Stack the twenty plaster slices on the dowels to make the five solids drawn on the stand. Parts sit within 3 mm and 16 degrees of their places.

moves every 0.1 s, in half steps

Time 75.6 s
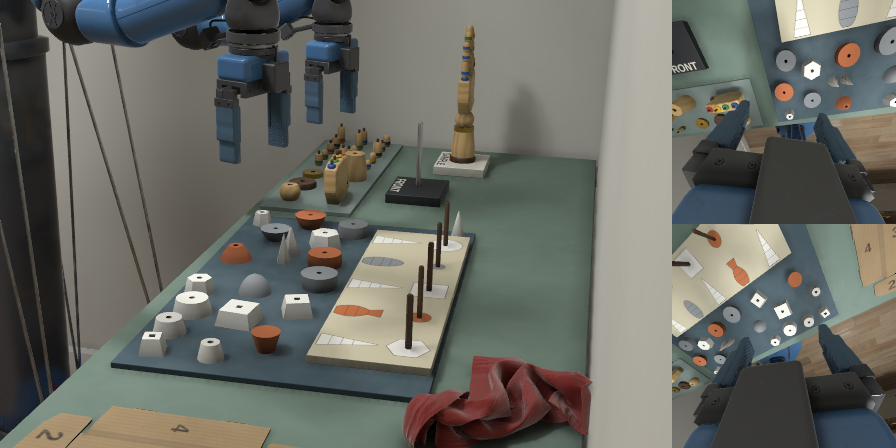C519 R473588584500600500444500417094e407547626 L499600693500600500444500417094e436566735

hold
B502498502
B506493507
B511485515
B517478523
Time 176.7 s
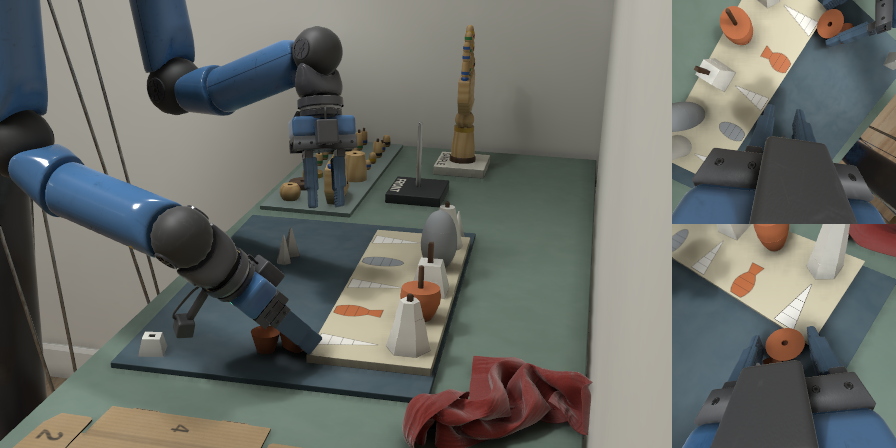C519 R489647568561571534549500413060e391588596 L497618619507593463402500481029e433586687

hold
R500500500500500500494
hold
R500500500500500500494
hold
R500500500500500500494
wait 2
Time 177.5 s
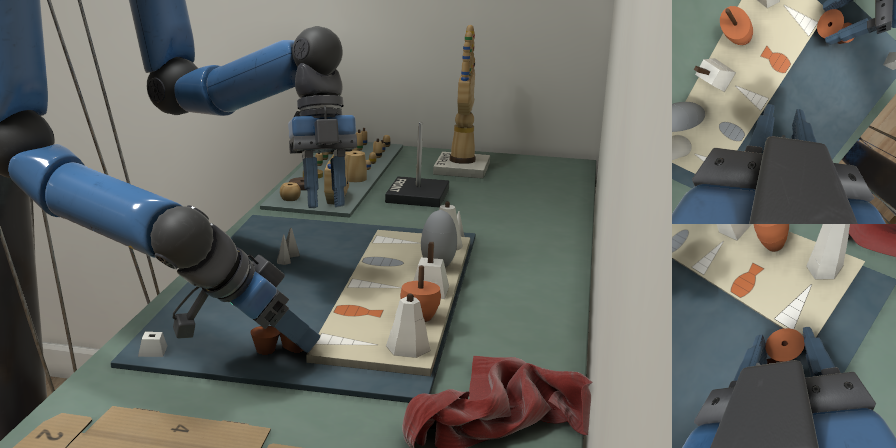C519 R489647568562571535549500413053e391588596 L497618619507593463402500481029e433586687

R500494500
R500488500
R500476500
R498466501
R497470499497494507500
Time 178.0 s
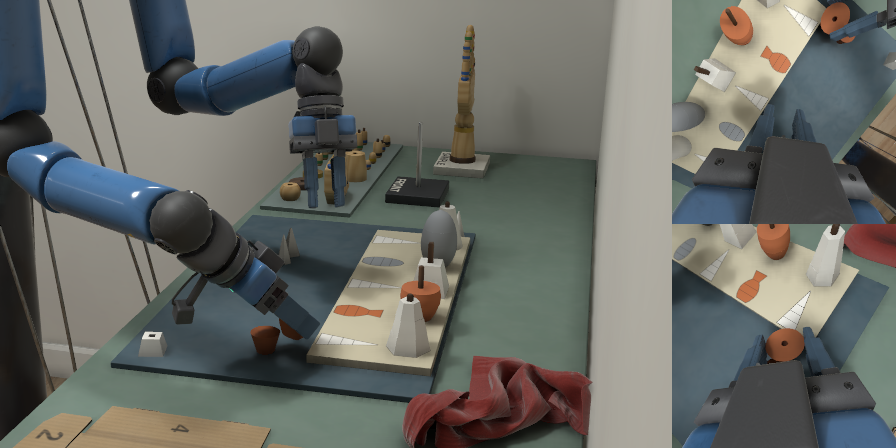C519 R489642569561571534549500413053e390588597 L497618619507593463402500481029e433586687

R497482499491490513500
R496488500489486516500
R489492502487482520500
R487492501483480522500
R484492501482478523500
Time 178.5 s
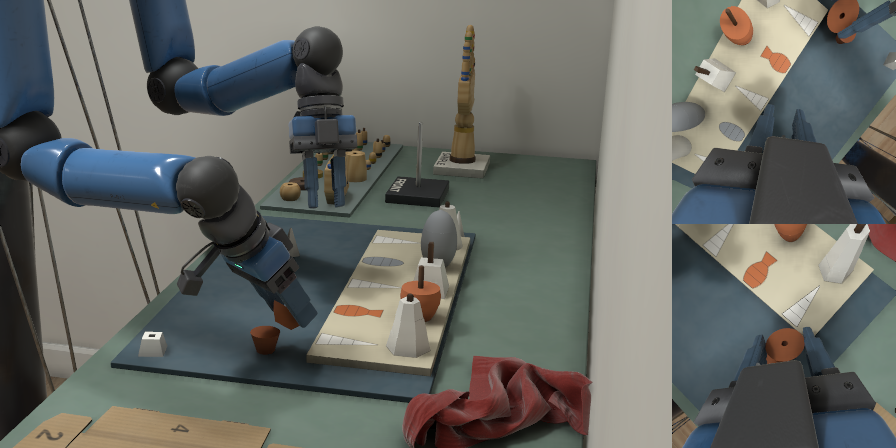C519 R487639569544584533561499421053e394588593 L497618619507593463402500481029e433586687

R481494503482478523500
R482494502481478522500
R482498502479476523500
R482498502478476521500
R482498502477478519500
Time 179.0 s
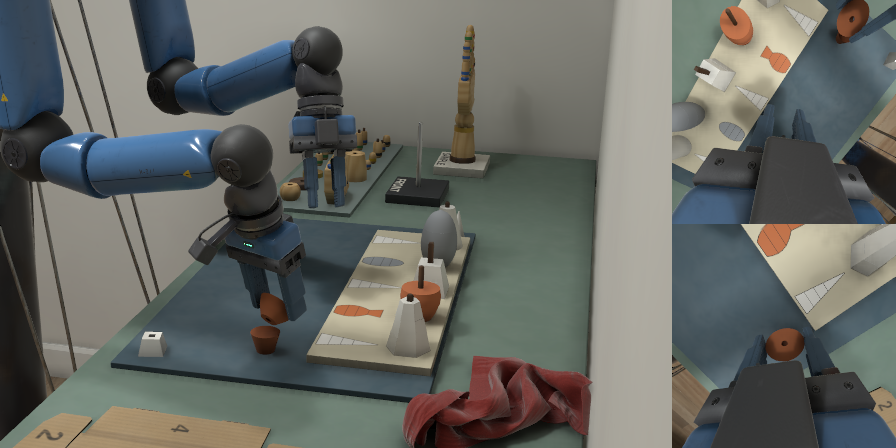C519 R481638569516597520578500438053e399588591 L497618619507593463402500481029e433586687

R482496502476478518500
R481498503476478518500
R481500503475478516500
R482498502474478514500
R482498502474478514500
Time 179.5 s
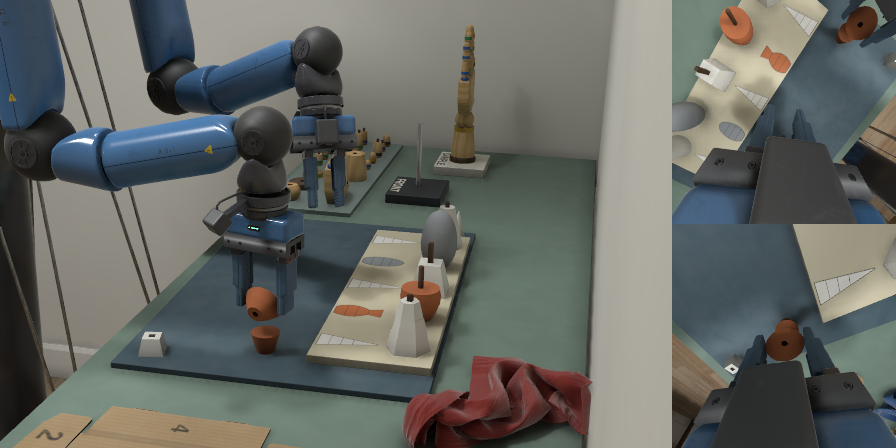C519 R476637570499600497590500456053e400588592 L497618619507593463402500481029e433586687

R481500503472478513500
R481502503471478511500
R482502502471478511500
R482500502472478508500
R482500502472478508500
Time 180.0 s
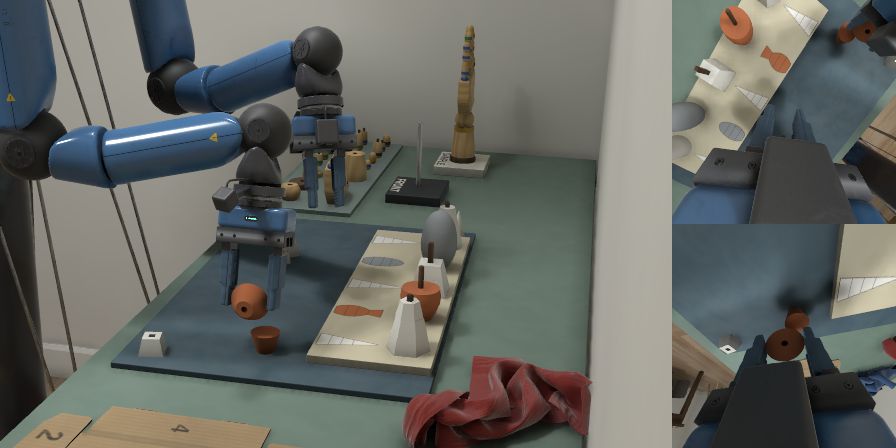C519 R471637570493595470597500476053e397588594 L497618619507593463402500481029e433586687

R481502503471478506500
R481504503470478505500
R482502502470478505500
R482502502471478502500
R482504502469478500500
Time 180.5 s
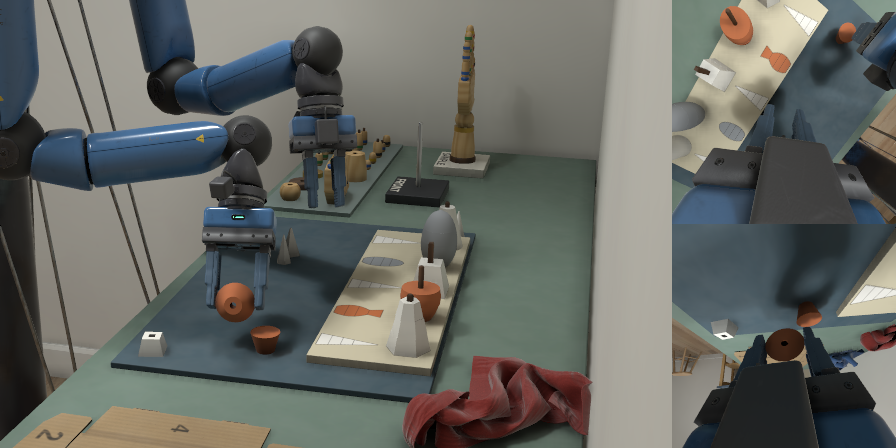C519 R466638571498582443600500497053e389588594 L497618619507593463402500481029e433586687

R482506502469476500500
R482506502471476499500
R482506502470478498500
R485506502471478495500
R485508502473480495500
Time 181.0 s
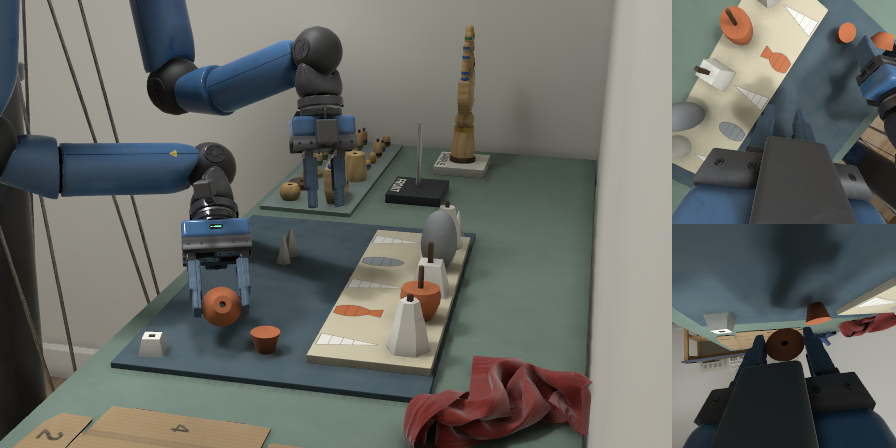C519 R462640571513564425599500517053e380587590 L497618619507593463402500481029e433586687

R488510500476482496500
R493510500478484495500
R496514500483488496500
R496524500492494498500
R498532501
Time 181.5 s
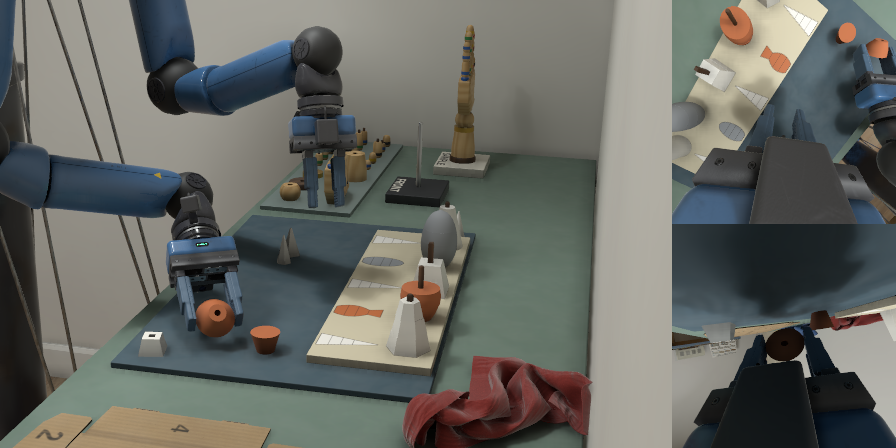C519 R460644572525550417596500529053e378587587 L497618619507593463402500481029e433586687

R500526500
R500516500500500500510
hold
hold
R500500500
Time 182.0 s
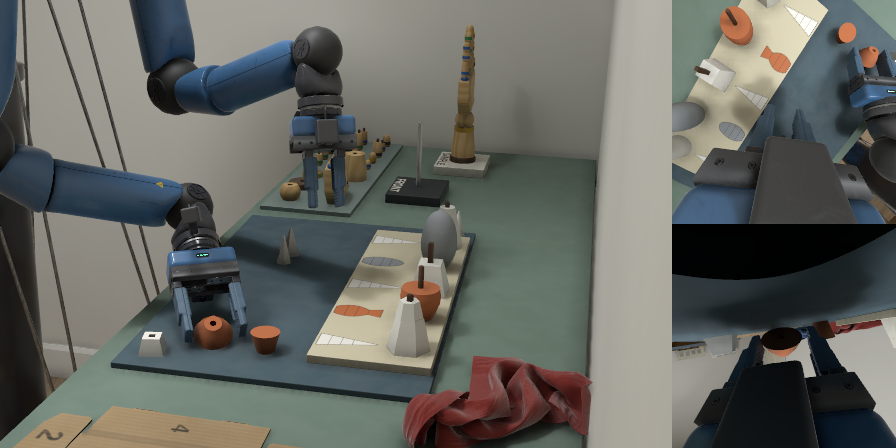C519 R460648572525549417596500529063e380587587 L497618619507593463402500481029e433586687

hold
hold
hold
hold
R496490509
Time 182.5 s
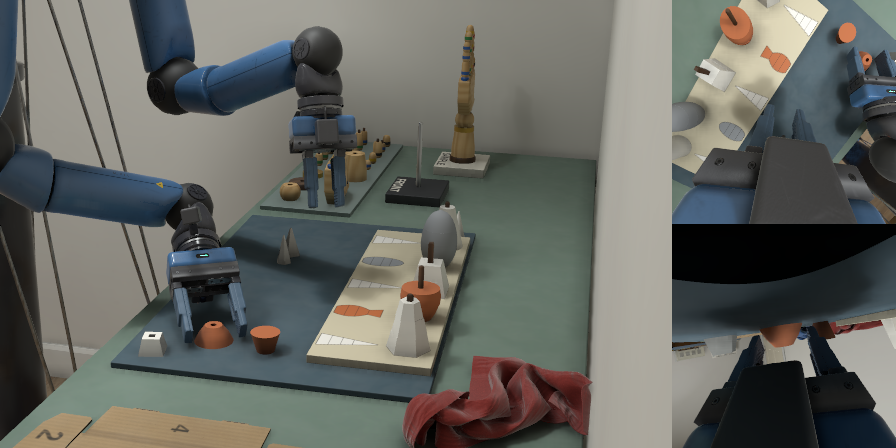C519 R460648572525550417596500529063e380587587 L497618619507593463402500481029e433586687

R494480520
R489466535
R487458544
R487464536
R492476524
